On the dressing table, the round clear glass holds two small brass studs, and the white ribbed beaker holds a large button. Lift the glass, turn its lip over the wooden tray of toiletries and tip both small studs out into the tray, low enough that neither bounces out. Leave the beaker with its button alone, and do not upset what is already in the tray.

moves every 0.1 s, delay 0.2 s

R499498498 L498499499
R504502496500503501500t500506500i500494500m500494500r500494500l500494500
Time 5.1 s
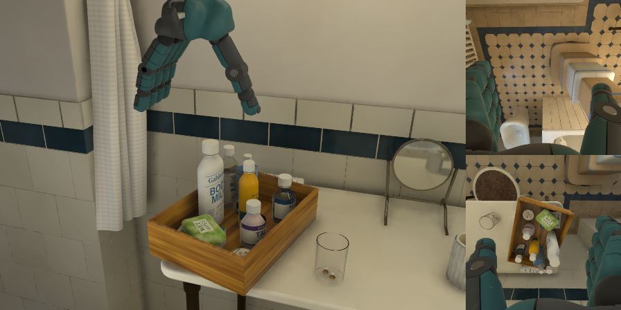C523 R488554439501600500405501531156t500404681i543593684m514593684r486593684l457593684e491491356 L286554482499600500595501469156t500597680i543407683m514407683r486407683l457407683e213510452

R511508493500507502500t500511500i500489500m500489500r500489500l500489500
R517513490499511503500t500511500i500489500m500489500r500489500l500489500
R520516488499514504500t500510499i500489500m500489500r500489500l500489500
R522518487500516504500t500508499i500496500m500496500r500496500l500496500
R523519485501517503500t500503499i500496500m500496500r500496500l500496500
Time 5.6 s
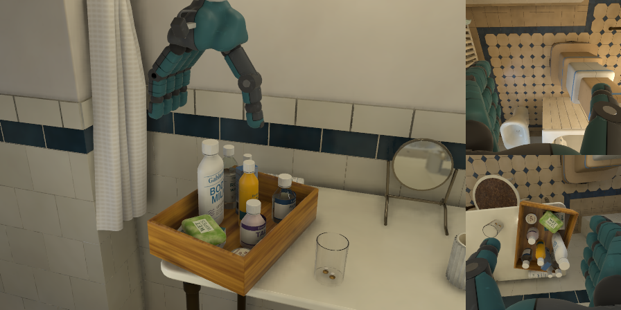C523 R494559436497600499410497543142t500414681i543582684m514582684r486582684l457582684e490491355 L286555482499600500595501469156t500597680i543407683m514407683r486407683l457407683e213511452

R522518486501518502500t500503499
R521517486501518501500t500502501i500499500m500499500r500499500l500499500
R519517487501518501500t500511502i500496500m500496500r500496500l500496500
R518516487501519501500t500503501i500500499m500500499r500500499l500500499
R517515488502519500500t500510501i500497500m500497500r500497500l500497500
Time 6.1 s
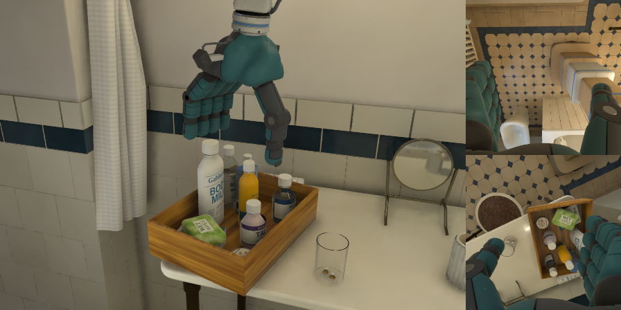C523 R507570429491600502429492570131t500420681i543577684m514577684r486577684l457577684e489490350 L286555482499600500595501469156t500597680i543407683m514407683r486407683l457407683e213511452

R516514489502518500500t500496499i500501500m500501500r500501500l500501500
R515513489502518500500i500501500m500501500r500501500l500501500
R514513489502518500500
R513512490502518500500
R512511491502518500500
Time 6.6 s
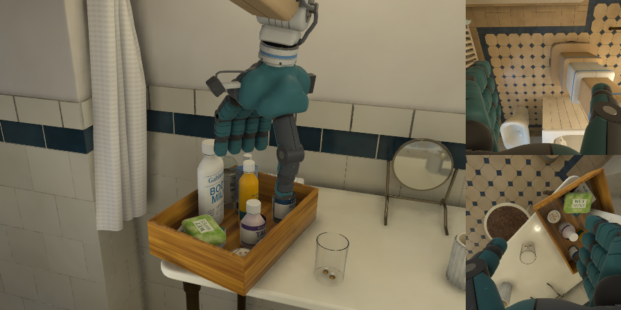C523 R517579424491599509459488590127t500423681i543576684m514576684r486576684l457576684e488491346 L286555482499600500595501469156t500597680i543407683m514407683r486407683l457407683e213511452

R511510491502518499500t500499499
R511510491503518499500
R510509491503518500500
R510509492503519501500
R509509492503518500500
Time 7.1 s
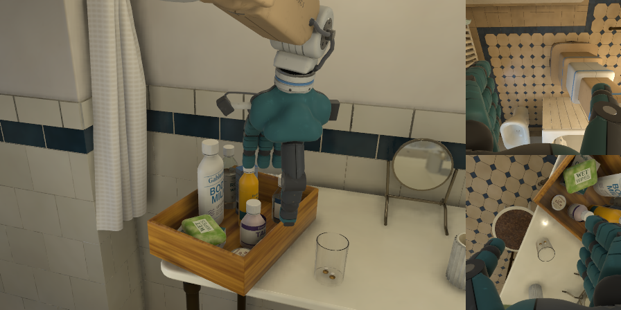C523 R524587420495599516493483598129t500421680i543576684m514576684r486576684l457576684e486493343 L286555482499600500595501469156t500597680i543407683m514407683r486407683l457407683e213511452

R508508493504518500500
R508507493504518501500
R507507494504518501500
R506507494504518501500
R506506495504518502500
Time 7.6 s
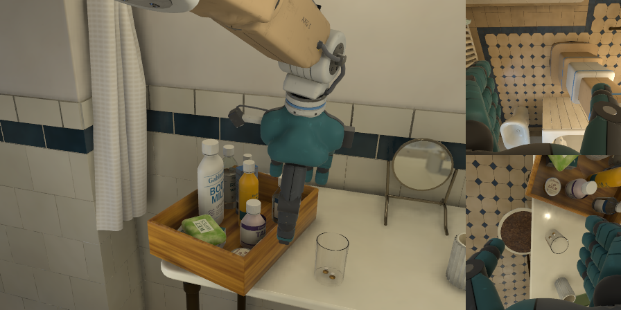C523 R530592416500597524528477593130t500421680i543576684m514576684r486576684l457576684e485494339 L286555482499600500595501469156t500597680i543407683m514407683r486407683l457407683e213511452

R506505495504518502500
R506505495504517502500
R505505495505517502500
R504505496505518502500
R504504496505518502500
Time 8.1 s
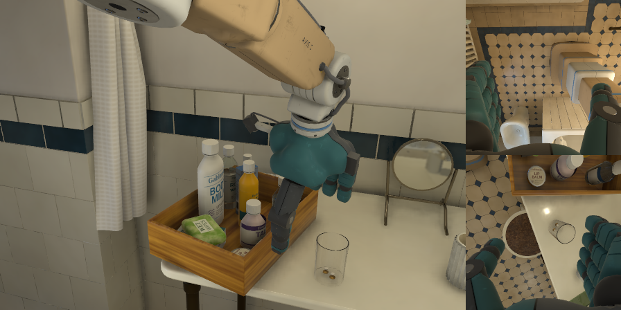C523 R534597414506595530559472576130t500421680i543576684m514576684r486576684l457576684e484496337 L286555482499600500595501469156t500597680i543407683m514407683r486407683l457407683e213511452

R503503497505517503500
R503503497505517503500
R503503497505517503500
R502503497506517504500
R502503498506517504500
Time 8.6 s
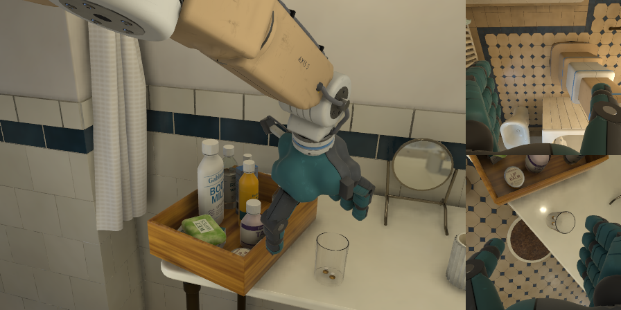C523 R537600413512592536582470548130t500421680i543576684m514576684r486576684l457576684e482498334 L286555482499600500595501469156t500597680i543407683m514407683r486407683l457407683e213511452

R502502498506516504500
R502501498506516504500
R502501498506517505500
R501502498507517505500
R501502498507516505500
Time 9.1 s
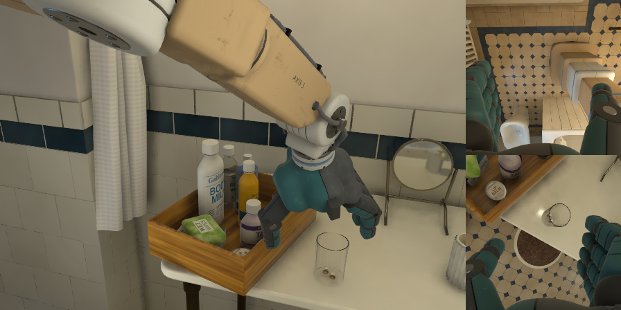C523 R539602412517589542595474516130t500421680i543576684m514576684r486576684l457576684e481500331 L286555482499600500595501469156t500597680i543407683m514407683r486407683l457407683e213511452

R500501499507516505500
R500500499507516506500
R500500499507516506500
R501500499507516506500
R500501499506515506500
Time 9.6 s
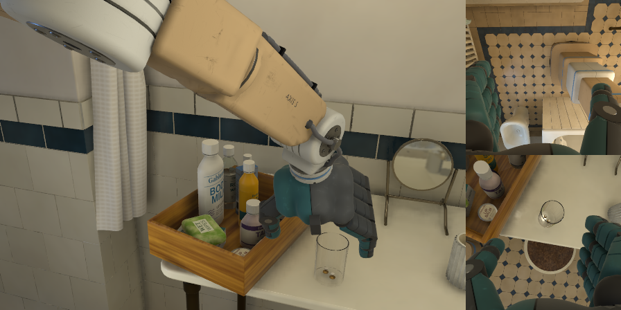C523 R540604412521585548597486482130t500421680i543576684m514576684r486576684l457576684e479502329 L286555482499600500595501469156t500597680i543407683m514407683r486407683l457407683e213511452

R500500499506513506500
R500499500506511505500
R499499499504508503500
hold
hold
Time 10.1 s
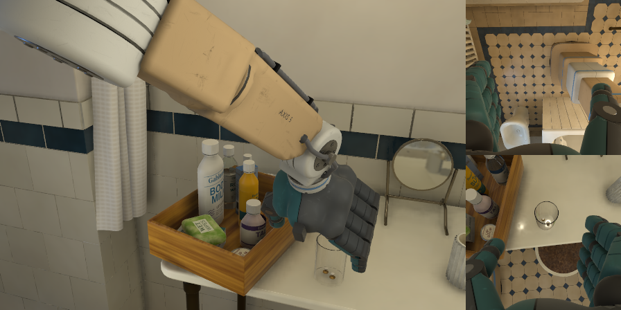C523 R541605412525582552590500457130t500421680i543576684m514576684r486576684l457576684e477505328 L286555482499600500595501469156t500597680i543407683m514407683r486407683l457407683e213511452

hold
hold
hold
R498496499
hold
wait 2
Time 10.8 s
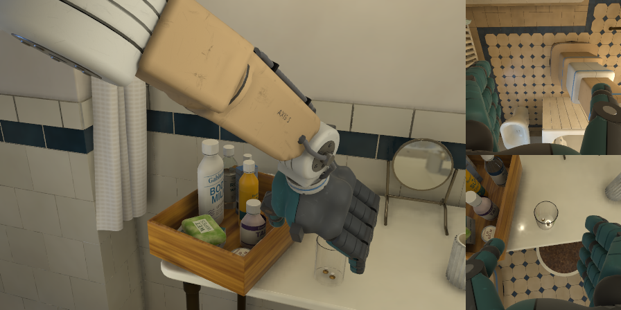C523 R541605412525582552590500456130t500421680i543576684m514576684r486576684l457576684e477504327 L286555482499600500595501469156t500597680i543407683m514407683r486407683l457407683e213511452

R502506504t500505500i500496500m500496500r500496500l500496500
R506515509502500499500t500510500i500491500m500491500r500491500l500491500
R509523513504500498500t500512500i500489500m500489500r500489500l500489500
R511527516506500496500t500512500i500489500m500489500r500489500l500489500
R511531519509500495500t500512500i500489500m500489500r500489500l500489500
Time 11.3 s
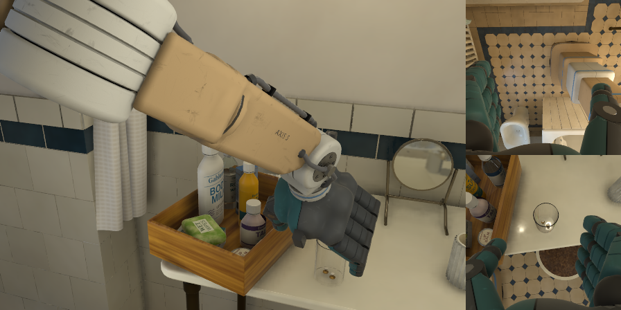C523 R543610415526581553590500456120t500425680i543571684m514571684r486571684l457571684e476511328 L286555482499600500595501469156t500597680i543407683m514407683r486407683l457407683e213511452

R512532521510501494500t500501500i500501500m500501500r500501500l500501500
R511528519508501495500t500508501i500498500m500498500r500498500l500498500
R509523517505501497500t500502500i500498500m500498500r500498500l500498500
R508517514502501498500t500505500
R506513511t500504500i500496500m500496500r500496500l500496500
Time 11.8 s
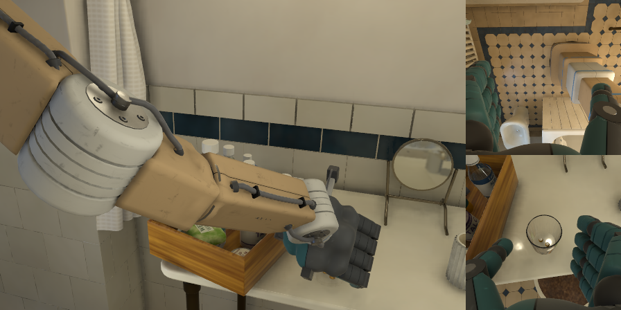C523 R550627426531570565590501456101t500436681i543563684m514563684r486563684l457563684e470537341 L286555482499600500595501469156t500597680i543407683m514407683r486407683l457407683e213511452

R504509507t500504500i500496500m500496500r500496500l500496500
R502506505t500506500i500498500m500498500r500498500l500498500
R501502503t500516499i500494500m500494500r500494500l500494500
Rt500502500i500499500m500499500r500499500l500499500
Rt500498500i500499500m500499500r500499500l500499500
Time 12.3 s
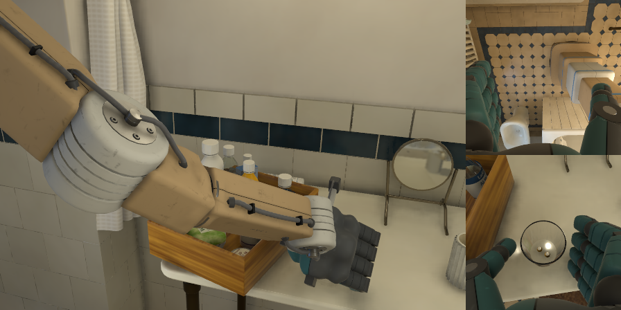C523 R553633431532568566590500456091t500441681i543558684m514558684r486558684l457558684e469544354 L286555482499600500595501469156t500597680i543407683m514407683r486407683l457407683e213511452

hold
hold
hold
Rt500506500i500495500m500495500r500495500l500495500
Rt500512500i500489500m500489500r500489500l500489500
Ri500488500m500488500r500488500l500488500
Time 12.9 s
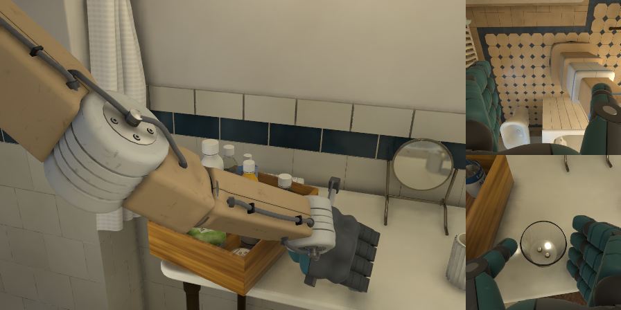C523 R553633431532569565590500456088t500442680i543556684m514556684r486556684l457556684e469545354 L286555482499600500595501469156t500597680i543407683m514407683r486407683l457407683e213511452

Rt500512500i500488500m500488500r500488500l500488500
Rt500512500i500488500m500488500r500488500l500488500
Rt500501500i500499500m500499500r500499500l500499500
Rt500505499i500498499m500498499r500498499l500498499
Rt500509498i500497499m500497499r500497499l500497499
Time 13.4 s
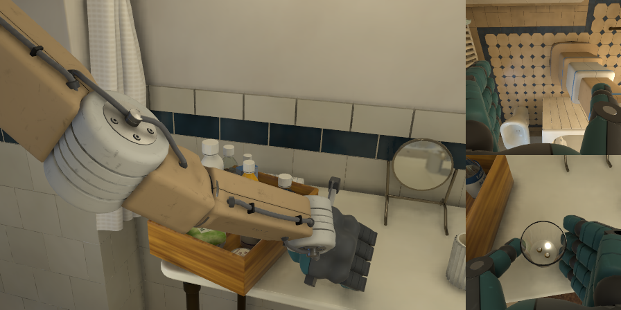C523 R553633431532569565590500456058t500456681i543540684m514540684r486540684l457540684e469545354 L286555482499600500595501469156t500597680i543407683m514407683r486407683l457407683e213511452

Rt500515497i500494499m500494499r500494499l500494499
Rr500494499
R499496499t500514497i500493499m500493499r500493499l500493499
R499492499
R499486500
R499481500m500493499r500493499
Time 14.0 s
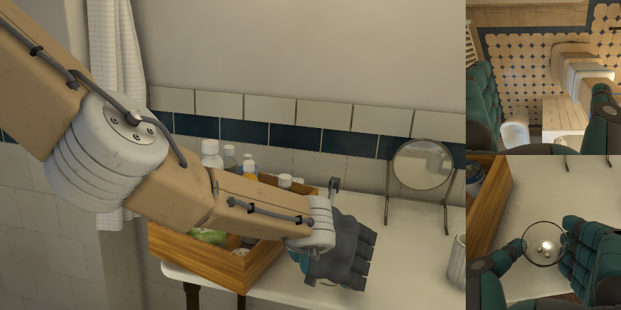C523 R553633431532569565590500456055t500459680i543540683m514540683r486540683l457540683e469545354 L286555482499600500595501469156t500597680i543407683m514407683r486407683l457407683e213511452

R499476499
R498471499
R499476499
R499487500
hold
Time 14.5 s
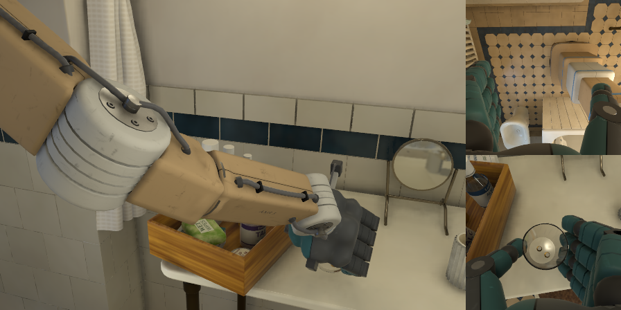C523 R553623431533569565589500455054t500459680i543539683m514539683r486539683l457539683e471539346 L286555482499600500595501469156t500597680i543407683m514407683r486407683l457407683e213511452

hold
hold
R498490500497497500500
R496483502493495499500
R496482504488494498500
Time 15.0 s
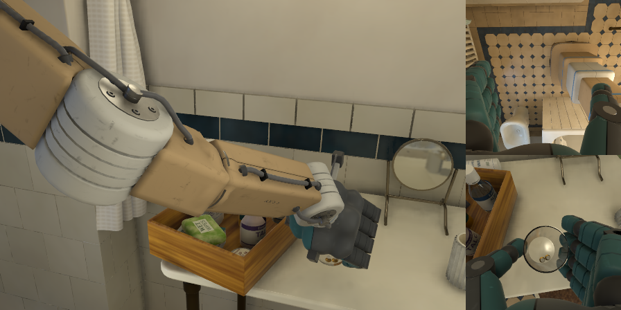C523 R553621431532569565590500456053t500459680i543539683m514539683r486539683l457539683e472537345 L286555482499600500595501469156t500597680i543407683m514407683r486407683l457407683e213511452

R495487504486493498500
R496488505485492497500
R496489505484491496500
R495490506485491496500
R493491505486490495500
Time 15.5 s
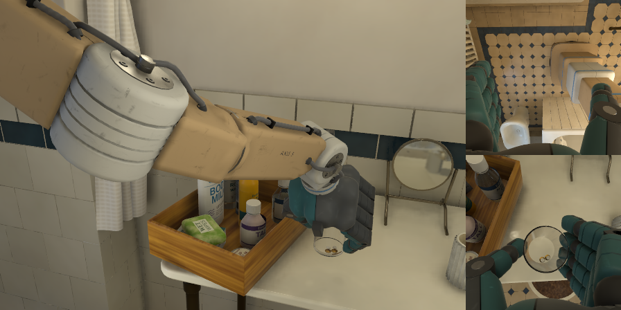C523 R551615433528581552594488468053t500459680i543539683m514539683r486539683l457539683e476530346 L286555482499600500595501469156t500597680i543407683m514407683r486407683l457407683e213511452

R492491505487488494500
R492492504488487494500
R491492505489487493500
R490493505490487493500
R490494504490487492500
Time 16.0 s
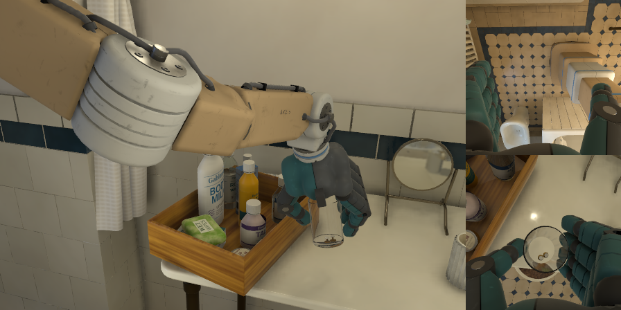C523 R548611436528589535596473493053t500459680i543539683m514539683r486539683l457539683e478530351 L286555482499600500595501469156t500597680i543407683m514407683r486407683l457407683e213510452

R490495504490488492500
R489495504490488491500
R489494503490488490500
R489495503491489489500
R488495503491489489500
